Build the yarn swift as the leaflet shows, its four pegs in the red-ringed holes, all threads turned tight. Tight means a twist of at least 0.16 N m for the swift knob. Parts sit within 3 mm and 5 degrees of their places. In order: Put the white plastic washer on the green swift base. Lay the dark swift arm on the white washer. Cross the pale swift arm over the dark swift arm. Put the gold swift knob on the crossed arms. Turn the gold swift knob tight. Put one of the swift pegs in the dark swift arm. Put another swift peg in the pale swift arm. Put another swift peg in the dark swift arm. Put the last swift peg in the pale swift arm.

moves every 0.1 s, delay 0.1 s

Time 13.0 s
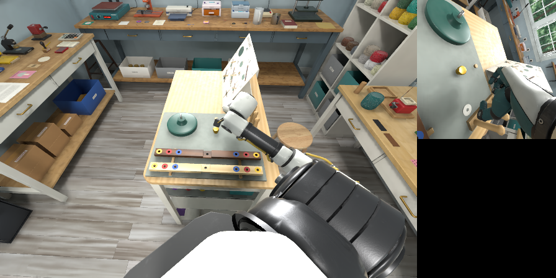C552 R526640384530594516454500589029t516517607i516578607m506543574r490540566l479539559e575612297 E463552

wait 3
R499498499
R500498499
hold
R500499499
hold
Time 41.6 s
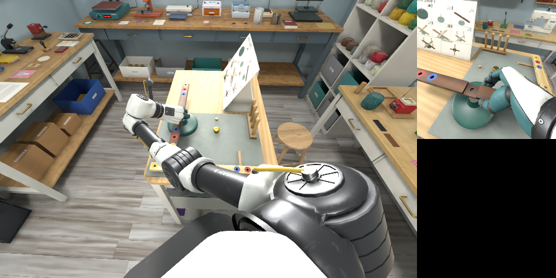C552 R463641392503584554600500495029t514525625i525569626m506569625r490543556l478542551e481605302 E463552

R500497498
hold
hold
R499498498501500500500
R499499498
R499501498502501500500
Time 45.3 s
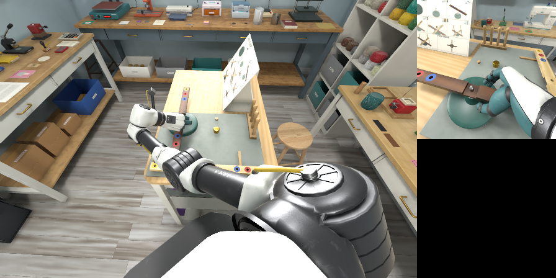C552 R463649392504583556600500493049t515515624i524579626m507579625r490540565l479539558e481605302 E463552

R522482502498492500500r500500501
R537486503497487499500
R546489505497484499500
R551495504497481499500
R549497502498480499500
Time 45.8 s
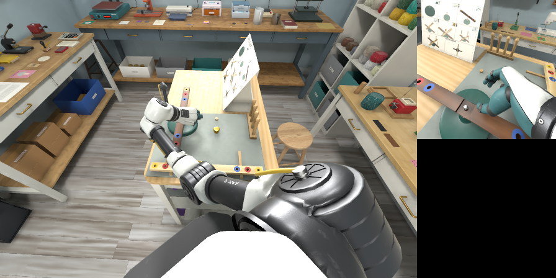C552 R480644394492585552599500515049t515515624i524579626m507579625r490540566l479539559e496619297 E463552

R544499496498480499500
R538499489499480500500
R531499482499480500500
R525500477500480500500
R520501472501480501500
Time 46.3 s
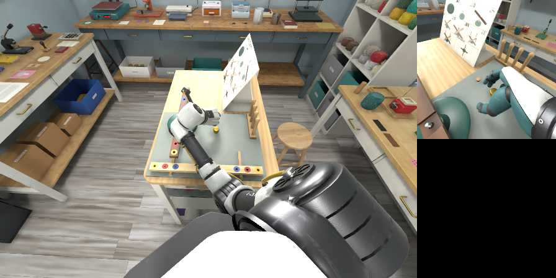C552 R498644387474586544586500550049t515515624i524579626m507579625r490540566l479539559e520631287 E463552

R516501469501480501500
R513501466502480501500
R510502463502480502500
R507503461502480502500
R506503461501480502500
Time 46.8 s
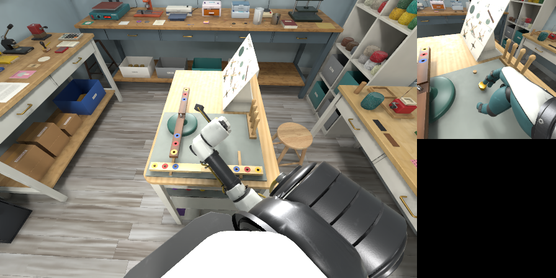C552 R502646372460584536567500574049t515515624i524579626m507579625r490540566l479539559e543634271 E463552

R505504461501480501500
R504505462501480501500
R502507462501480501500
R502507462500479500500
R501508462500479500500
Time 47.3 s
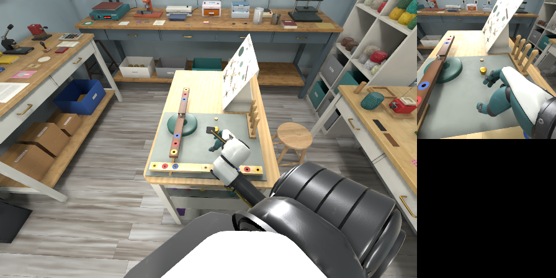C551 R504649353449583522539500592049t515515624i524579626m507579625r490540566l479539559e567627257 E463552

R500509463500480500500
R499509466500482500500
R498508471500484499500
R498506477499487499500
R498505483499490499500
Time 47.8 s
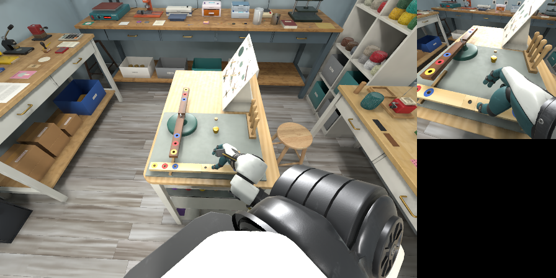C551 R504653336446584505509500600049t515515624i524579626m507579625r490540566l479539559e582617250 E463552

R498503490
R498501495500497500500
R498500498
hold
hold
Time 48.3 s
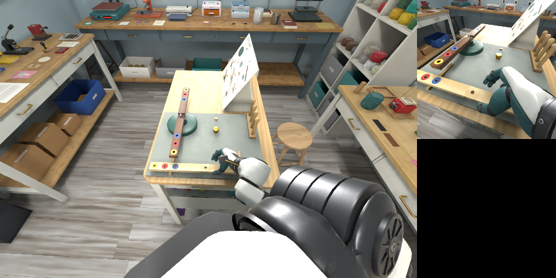C551 R504654334446584503505500600049t515515624i524579626m507579625r490540566l479539559e584615249 E463552

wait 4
R497500501
R496500502
hold
hold
hold
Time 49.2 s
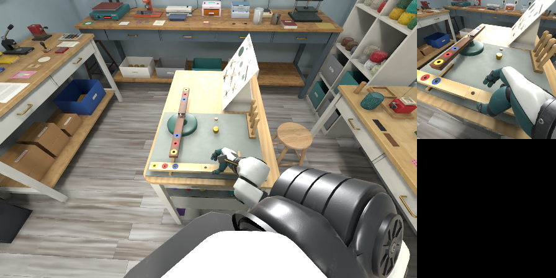C551 R504654334446584503505500600049t515515624i524579626m507579625r490540566l479539559e583616249 E463552

R498506500
R498512500
R498515500
R498514500
R498510500
R498505500
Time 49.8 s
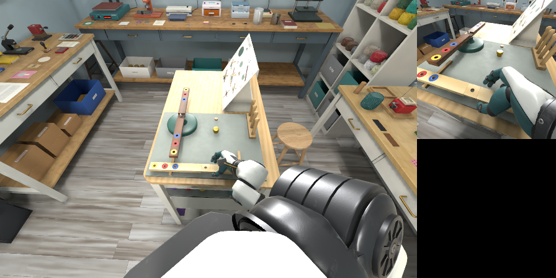C551 R503660334446584503505500600049t515515624i524579626m507579625r490540566l479539559e579618245 E463552

hold
hold
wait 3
Rt500512500i500487499m499488500
hold
Rt500511500i500486500m500488500
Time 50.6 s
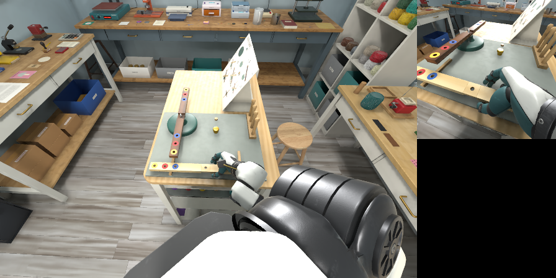C551 R503661334446584503505500600038t515520625i524573626m506573626r490540566l479539559e578619245 E463552

Rt500500499i500496500
Rt501515496i499493498m500494497r500500498l500500499
Rt503531489i498487495m499488494r500500497l500500498
Rt504542483i498482493m499484492l501500497
Rt504540484r500500497
